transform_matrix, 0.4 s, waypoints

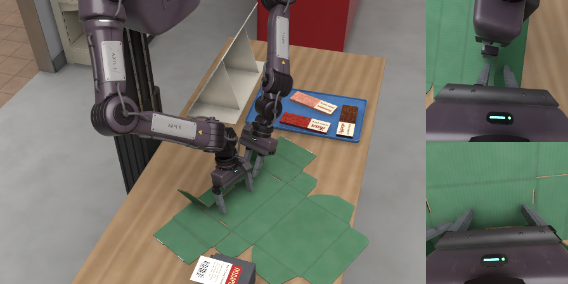R 377 -152 19, 25 -9 -96, -23 -97 3, 110. L 369 -51 43, -3 -50 -87, -98 19 -7, 30. Base. Camera 909 -1051 1168, -42 62 -66, 85 52 -5
right matrix: 0.941 -0.229 0.249 0.377 -0.212 -0.973 -0.091 -0.152 0.263 0.033 -0.964 0.019; gripper: 0.110
left matrix: -0.198 -0.980 -0.035 0.369 -0.845 0.189 -0.501 -0.051 0.497 -0.070 -0.865 0.043; gripper: 0.030
base: 0.000 0.000 0.000

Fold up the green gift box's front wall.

right matrix: 0.944 -0.227 0.239 0.377 -0.203 -0.972 -0.118 -0.154 0.259 0.063 -0.964 0.018
left matrix: -0.212 -0.977 0.010 0.327 -0.915 0.195 -0.353 -0.041 0.343 -0.084 -0.936 0.080
